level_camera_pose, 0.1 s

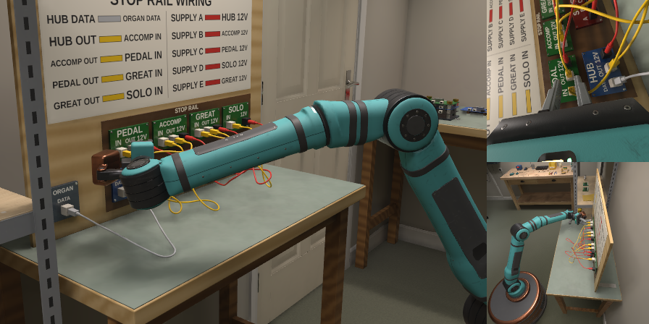R -236 342 1276, -21 0 98, -1 100 0, 26. Base. Camera 1374, 0 27 96, 100 -1 0
R441586569479500598499600500026 B500500500

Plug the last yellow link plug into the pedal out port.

R444584561478510597490599487026
